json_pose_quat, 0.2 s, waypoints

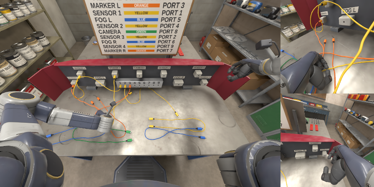R 478 -437 1100, 19 33 -93, 87 -49 0, 16, tips 17 25 106, 17 68 107, 7 44 74, -10 40 66, -21 39 59. L 408 229 795, 34 -15 -93, -41 -91 0, 0, tips 19 -36 106, 19 -52 107, 7 -44 74, -10 -40 66, -21 -39 60. Base. Head 0 52. Camera 107 -2 1435, 61 0 -79, 0 -100 0
{"right": {"position": [0.478, -0.437, 1.100], "rotation": [0.098, -0.848, -0.493, -0.167], "gripper": 0.016, "thumb": [0.017, 0.025, 0.106], "index": [0.017, 0.068, 0.107], "middle": [0.007, 0.044, 0.074], "ring": [-0.010, 0.040, 0.066], "little": [-0.021, 0.039, 0.059]}, "left": {"position": [0.408, 0.229, 0.795], "rotation": [0.041, 0.960, -0.205, 0.187], "gripper": 0.000, "thumb": [0.019, -0.036, 0.106], "index": [0.019, -0.052, 0.107], "middle": [0.007, -0.044, 0.074], "ring": [-0.010, -0.040, 0.066], "little": [-0.021, -0.039, 0.060]}, "base": [0.000, 0.000, 0.000], "head": [-0.002, 0.908]}

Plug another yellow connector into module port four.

{"right": {"middle": [0.007, 0.044, 0.073]}, "left": {"position": [0.408, 0.229, 0.794], "rotation": [0.041, 0.960, -0.205, 0.185], "thumb": [0.019, -0.051, 0.098], "index": [0.022, -0.038, 0.098], "middle": [0.007, -0.044, 0.071], "ring": [-0.010, -0.040, 0.063], "little": [-0.021, -0.039, 0.057]}, "base": [0.000, 0.000, -0.001], "head": [-0.005, 0.907]}
